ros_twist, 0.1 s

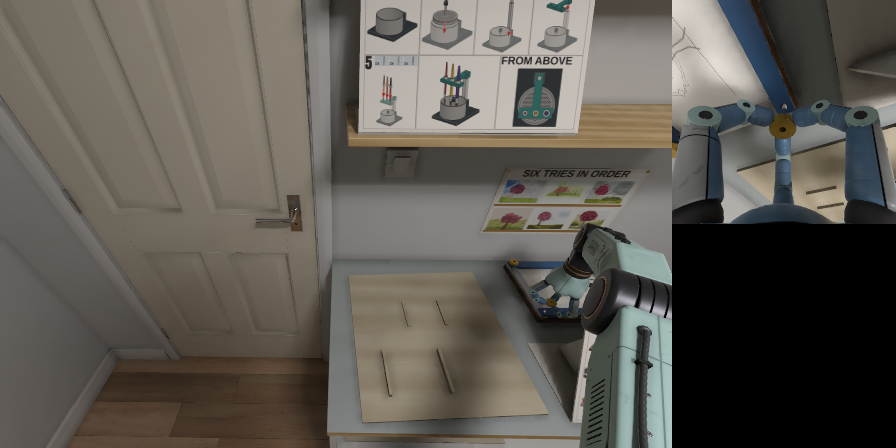R 557 -408 66, 0 -1 -100, -62 79 -1, 21, tips 0 -20 132, 16 9 131, -16 8 132. Base. Camera 56 211 771, 78 1 -63, 1 -100 0

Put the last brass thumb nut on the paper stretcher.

twist: {linear: {x: -0.001, y: 0.000, z: -0.016}, angular: {x: 0.00, y: 0.00, z: 0.00}}
gripper: {position: 0.006}
thumb: {thumb_x: 0.000, thumb_y: 0.000, thumb_z: 0.000}
index: {index_x: 0.000, index_y: 0.000, index_z: 0.000}
middle: {middle_x: 0.000, middle_y: 0.000, middle_z: 0.000}
cmd_vel: {linear: {x: 0.000, y: 0.000}, angular: {z: 0.00}}
